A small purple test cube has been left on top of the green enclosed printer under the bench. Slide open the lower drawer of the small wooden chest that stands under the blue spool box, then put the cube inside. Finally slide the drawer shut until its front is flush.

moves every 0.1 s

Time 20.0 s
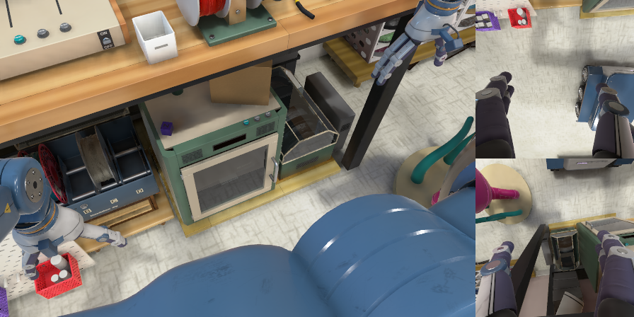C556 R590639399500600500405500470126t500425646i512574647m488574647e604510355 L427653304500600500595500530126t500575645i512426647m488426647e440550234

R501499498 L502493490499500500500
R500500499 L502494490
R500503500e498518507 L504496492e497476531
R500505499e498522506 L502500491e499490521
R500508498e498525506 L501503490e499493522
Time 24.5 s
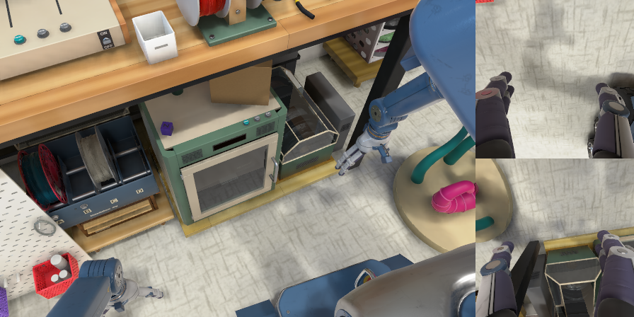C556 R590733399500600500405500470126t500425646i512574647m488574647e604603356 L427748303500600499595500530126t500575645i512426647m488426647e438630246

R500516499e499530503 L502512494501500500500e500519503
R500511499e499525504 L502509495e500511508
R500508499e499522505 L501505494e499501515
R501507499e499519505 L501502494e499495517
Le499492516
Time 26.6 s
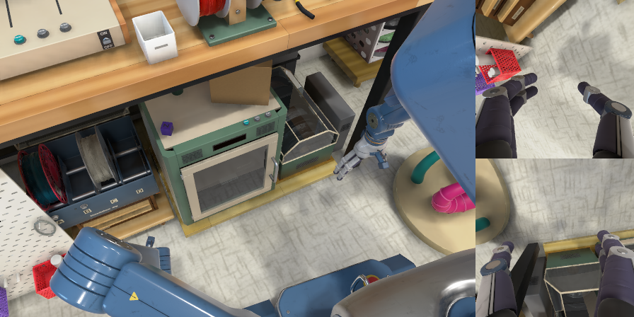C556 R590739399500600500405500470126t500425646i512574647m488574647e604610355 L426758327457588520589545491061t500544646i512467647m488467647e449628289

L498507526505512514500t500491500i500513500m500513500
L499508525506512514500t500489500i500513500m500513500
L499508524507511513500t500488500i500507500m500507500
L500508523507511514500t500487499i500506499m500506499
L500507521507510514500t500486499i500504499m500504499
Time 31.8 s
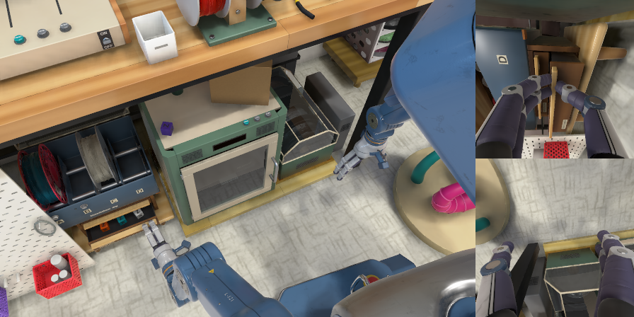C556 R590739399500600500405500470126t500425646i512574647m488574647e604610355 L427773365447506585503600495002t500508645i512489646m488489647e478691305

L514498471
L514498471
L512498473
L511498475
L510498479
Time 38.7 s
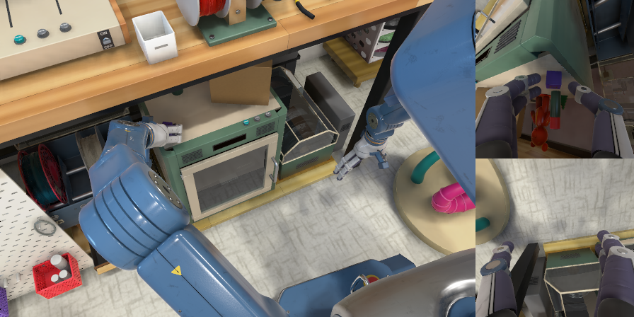C556 R590739399500600500405500470126t500425646i512574647m488574647e604610355 L449686396512572568401500517042t500530645i512471646m488471646e468596292

L502505507
L501502505
hold
L500500499
hold
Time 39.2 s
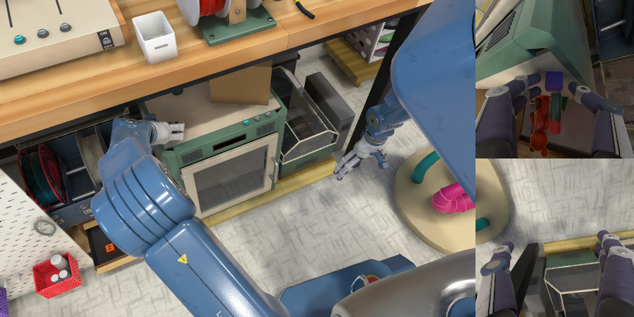C556 R590739399500600500405500470126t500425646i512574647m488574647e604610355 L450688399512572568401500517042t500530645i512471646m488471647e470598296

hold
L500499499
hold
Lt500494500i500505500m500506500
Lt500488500i500511500m500512500
Lt500488500i500511500m500512500
Lt500499500i500501500m500501500
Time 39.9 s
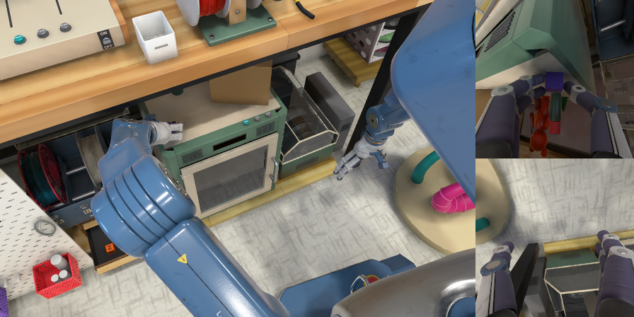C556 R590739399500600500405500470126t500425646i512574647m488574647e604610355 L450688400512572568401500517024t500521645i512479646m488480647e470598296

Lt500495498i500503499m500504499
Lt500490496i500507498m500508497
Lt500486495i500510497m500511496
L500497497501500500500t500488496i500510497m500510497
L500496495
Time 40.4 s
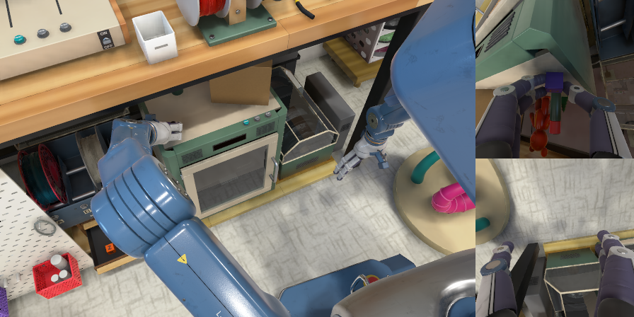C556 R590739399500600500405500470126t500425646i512574647m488574647e604610355 L450688399512572569401500517021t500519645i512480646m488481646e469598295

L498493491503500499500
L493490486505499498500
L483489480509497496500
L473490474513495495500
L465499469513493495500
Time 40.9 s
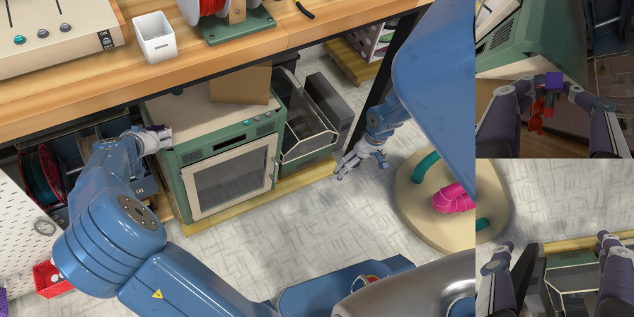C556 R590739399500600500405500470126t500425646i512574647m488574647e604611355 L443683392513561578401504513021t500519645i512480646m488481646e459599282

L463509468511492495500
L466522472505492496500
L469532474500492498500
L475539478495494499500
L480542482491495500500
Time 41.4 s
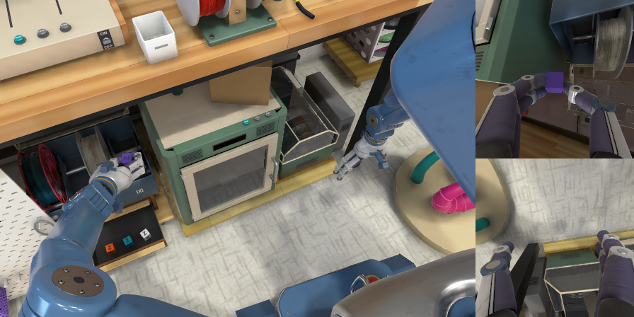C556 R590739399500600500405500470126t500425646i512574647m488574647e604610355 L425697378505555583400509500021t500519645i512480646m488481646e446613269

L483544484489495500500
L485545484490495500500
L486546483490495500500
L486546483491494500500
L486545483491493500500
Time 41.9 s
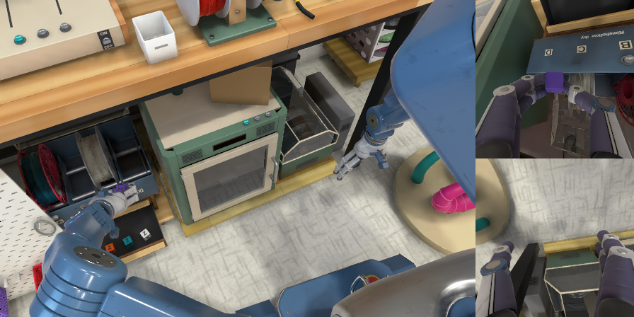C556 R590739399500600500405500470126t500425646i512574647m488574647e604610355 L417721371499568573401509491021t500519645i512480646m488481646e446622279

L486546483491492501500
L486546483492491502500
L487547484492490502500
L488547487493491502500
L490545492494492503500
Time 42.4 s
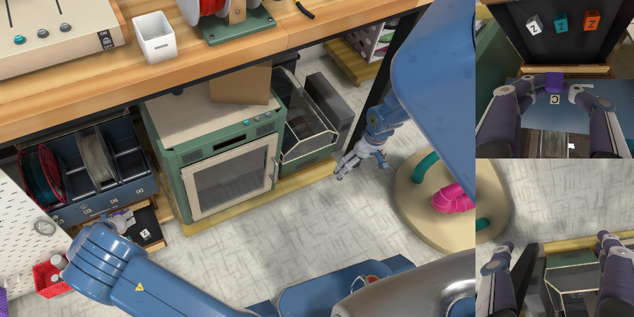C556 R590739399500600500405500470126t500425646i512574647m488574647e604610355 L408749362486579560404504473021t500519645i512480646m488481646e449636292

L494537497496495502500
L498526501498497501500
L501515501
L502506500
L502501499
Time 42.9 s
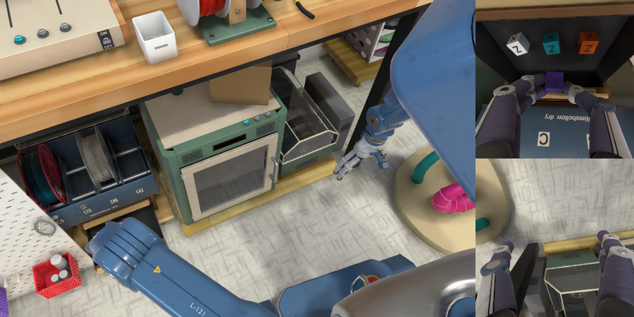C556 R590739399500600500405500470126t500425646i512574647m488574647e604610355 L405763363482581556405501468021t500519645i512480646m488481646e453649299

hold
hold
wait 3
L503498499
hold
hold
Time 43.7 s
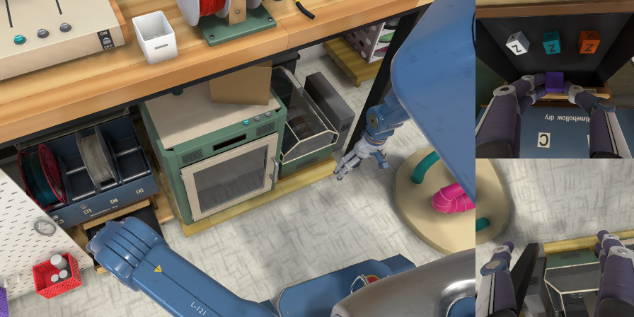C556 R590739399500600500405500470126t500425646i512574647m488574647e604610355 L405763363482581556405501468021t500519645i512480646m488481646e453649300

hold
L502502500
L501507502
L501512505
L501516508
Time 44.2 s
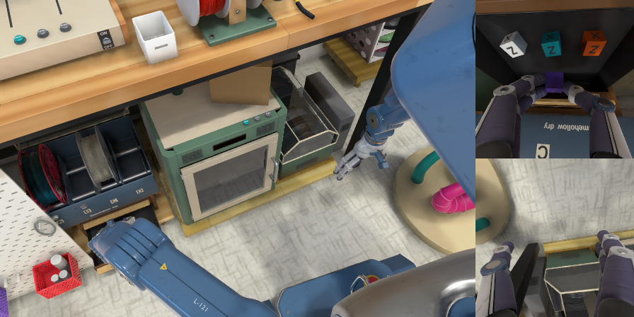C556 R590739399500600500405500470126t500425646i512574647m488574647e604610355 L404768366482581556405501468021t500519645i512480646m488481646e455654301

L500518506500500500500
L501516503
L502512500
L503509498
L503505497
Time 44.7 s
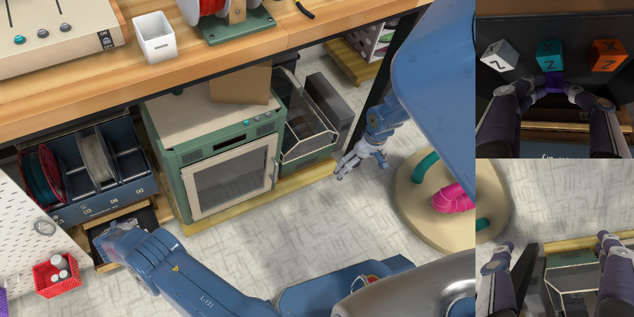C556 R590739399500600500405500470126t500425646i512574647m488574647e604610355 L404776368482581555405501468021t500519645i512480646m488481646e459668303

L503502497
hold
hold
hold
Lt500492498i500507498m500507498
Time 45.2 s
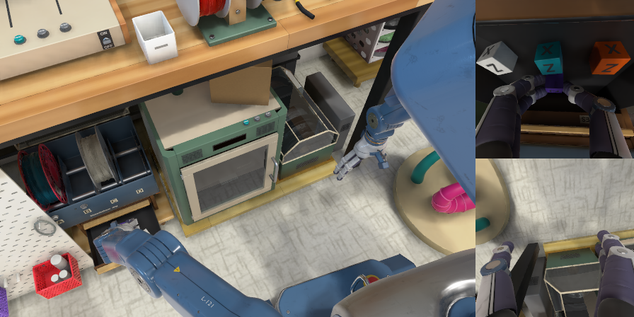C556 R590739399500600500405500470126t500425646i512574647m488574647e604610355 L404777368482581556405501468021t500519645i512480646m488481646e460670302

Lt500497499i500502499m500503499
Lt500501500i500499500m500499500
Lt500503500i500497500m500497500
Lt500504500i500496500m500495500
Li500496500
Lt500503500i500498500
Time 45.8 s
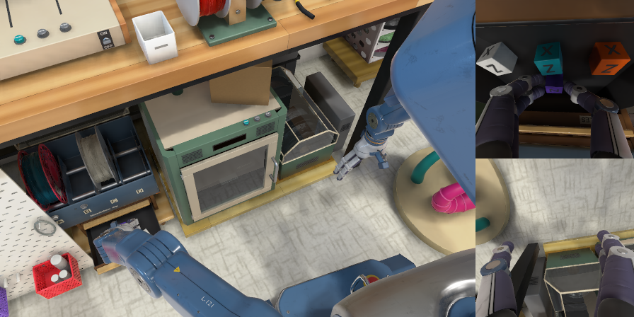C556 R590739399500600500405500470126t500425646i512574647m488574647e604611355 L404777368482581556405501468031t500524645i512475646m488476646e460670302

Lt500503500
L504496497i500499500m500499500
L504494496
L504491495
L505484493500501501500
L506478490500502501500
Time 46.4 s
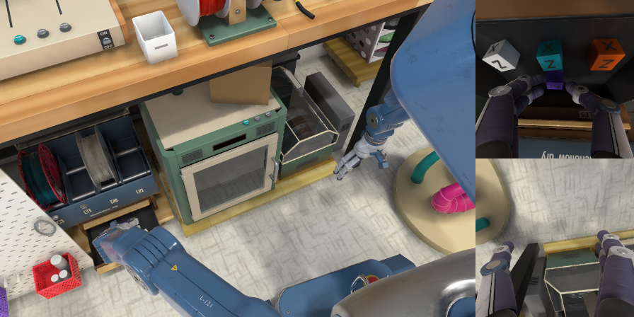C556 R590739399500600500405500470126t500425646i512574647m488574647e604610355 L404774367482581556405500469034t500526645i512475646m488475646e458664303

L509473483500504503500
L513472475500507504500
L516475465500510505500
L520483459501512506500
L522491455501512507500
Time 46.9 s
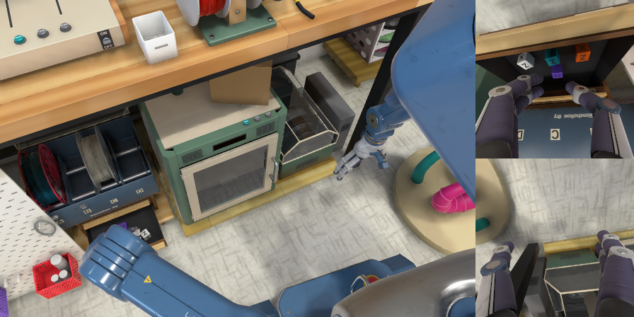C556 R590739399500600500405500470126t500425646i512574647m488574647e604611355 L410762353483579559402493482034t500526645i512475646m488475646e448643292

L522497454500510506500
L520505457500508504500
L517511464500505503500
L513517474
L508519484
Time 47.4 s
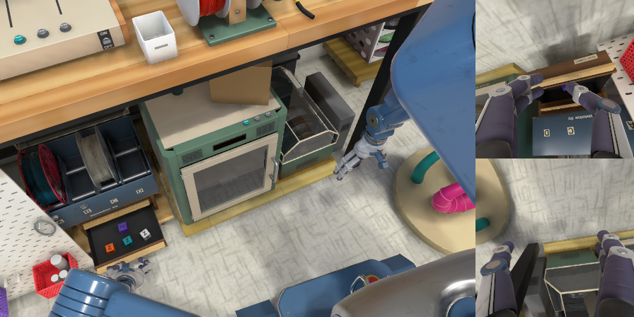C556 R590739399500600500405500470126t500425646i512574647m488574647e604611355 L419766333485578561401485494034t500526645i512475646m488475646e442643277

L502516496
L498512505
L495505513
L493501517
L489499522
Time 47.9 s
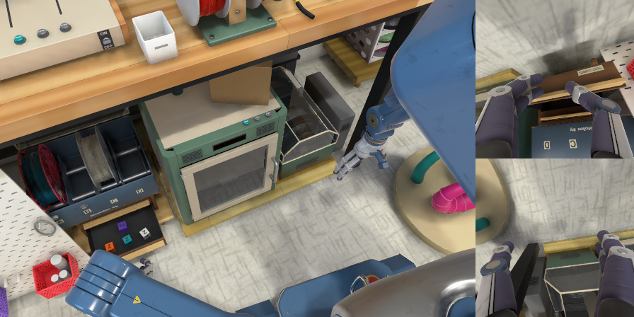C556 R590739399500600500405500470126t500425646i512574647m488574647e604610355 L418773337485578561401486494034t500525645i512475646m488475646e445649286

L488498526
L487498529t500502501
L487497530t500503501
L487497530
L487497529t500503501
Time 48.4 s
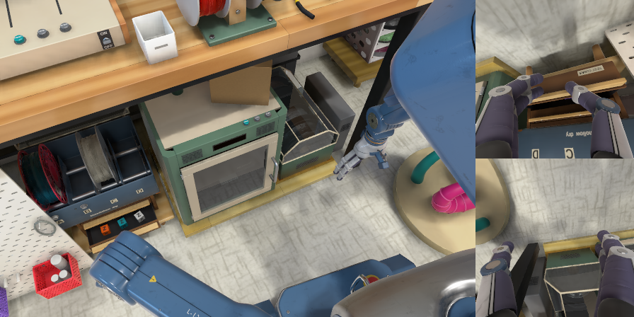C556 R590739399500600500405500470126t500425646i512574647m488574647e604610355 L411773353485578561401486494034t500525645i512475646m488475646e451654296

L488497527t500503501
L490497525t500504501
L493497519
L495497514
L496497510
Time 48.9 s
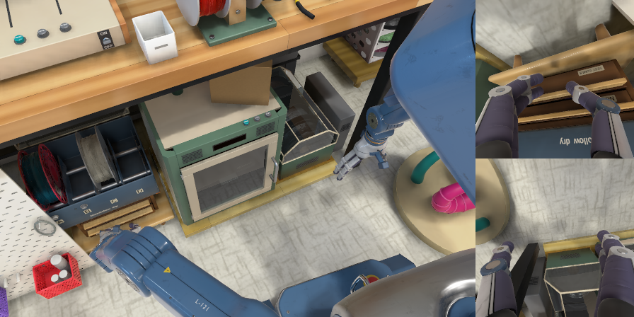C556 R590739399500600500405500470126t500425646i512574647m488574647e604610355 L405773365485578561401486494035t500526646i512475646m488475646e456662301

L498497506500501500500
L499497503
L500496504
Lt500506501
L503495503t500508502
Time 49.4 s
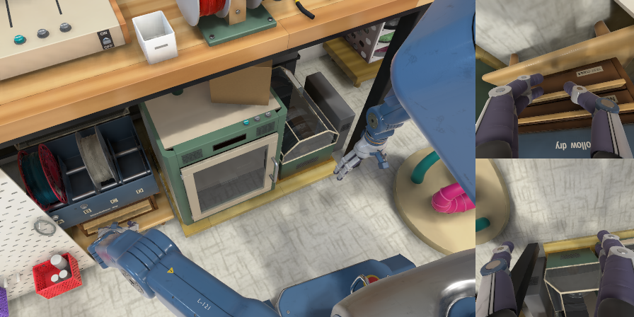C556 R590739399500600500405500470126t500425646i512574647m488574647e604610355 L404773367485579560401486494031t500523644i512475646m488475646e457665301

hold
Lt500509503
Lt500516502i500494500m500494500
L504494500t500528501i500485500m500485500
L505493497t500531500
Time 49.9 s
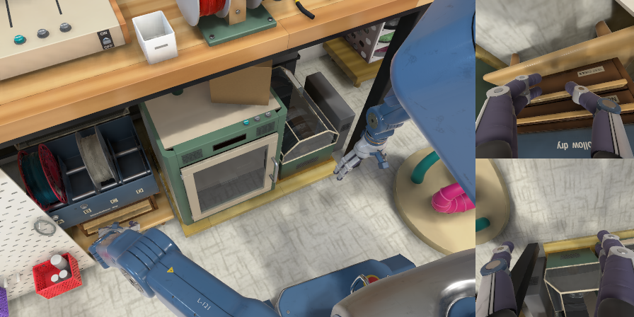C556 R590739399500600500405500470126t500425646i512574647m488574647e604611355 L405773367486579560401487494041t500527644i512469646m488469647e457664301

L506490490t500531500
L510486483t500526499
L513486477
L516491472500500501500t500497500
L517491474t500486501
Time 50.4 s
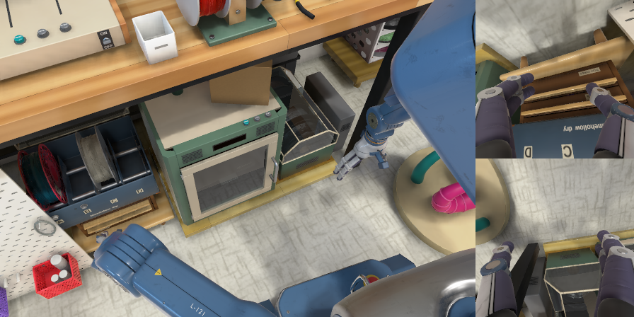C556 R590739399500600500405500470126t500425646i512574647m488574647e604611355 L410769358485578561401485494080t500557644i512460646m488460646e452652298

L516491477t500484501
L511494484
L507496490
L504497495
hold
